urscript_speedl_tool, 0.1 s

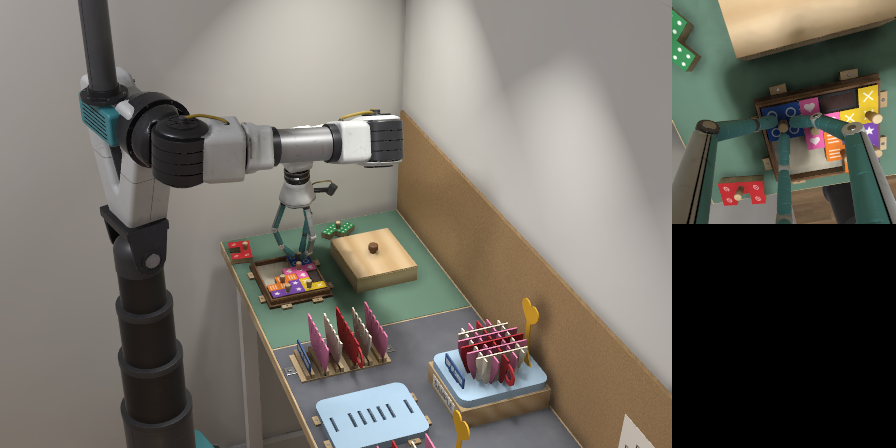R -90 1331 2006, 0 100 0, -39 0 -92, 17, tips 0 -16 199, 12 8 199, -13 8 199. Base. Camera 1375, 0 53 85, 100 0 0

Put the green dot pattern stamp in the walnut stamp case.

speedl(in_tool([0.023, -0.162, -0.073, 0.00, 0.00, -0.17]), a=5)
rq_move(223)
set_thumb([0.000, -0.014, 0.000])
set_index([0.000, 0.000, 0.000])
set_middle([0.000, 0.000, 0.000])
set_base([0.000, 0.000, 0.00])
